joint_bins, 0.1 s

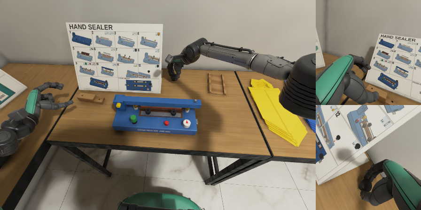R joints 92 14 -102 52 85 -39 12, 696 -29 48, 0 0 -100, 87 50 0, 28, tips 15 24 124, 24 67 125, 7 67 125, -10 42 56, -22 42 51. L joints -53 63 31 122 -57 -22 170, 473 400 116, 75 -41 -52, -65 -63 -43, 60, tips 15 -9 124, 23 -84 125, 6 -84 125, -10 -40 66, -21 -39 59. Torso joints 213. Base. Head 4 43. Camera 151 6 494, 61 6 -79, 8 -100 -1

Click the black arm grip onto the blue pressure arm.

130 130 125 132 128 129 131 35 128 128 128 128 128 128 128 128 128 128 128 128 128 128 128 128 128 128 128 128 128 128 161 128 128 128 128 128 128 128 128 128 128 128 128 128 128 128 128 128 128 128 128 128
